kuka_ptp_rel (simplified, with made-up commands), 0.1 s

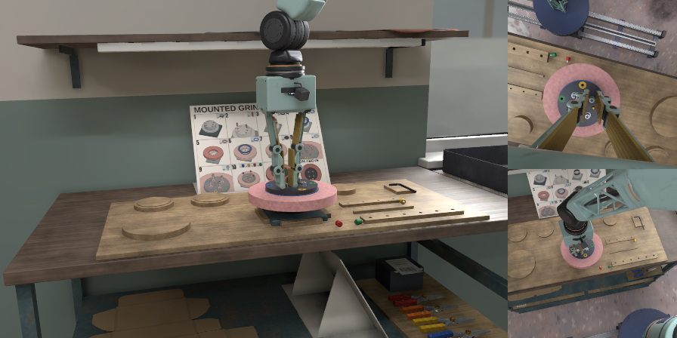R joints -39 28 115 0 37 -147, 549 414 119, 0 0 -100, -10 100 0, 18. Torso joints 25. Base. Camera -510 732 381, 95 -22 -21, -23 -97 -3

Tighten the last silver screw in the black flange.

PTP_REL {A1 0.02, A2 0.01, A3 -0.03, A4 0.05, A5 0.00, A6 -0.57}
GRIP(0.0)
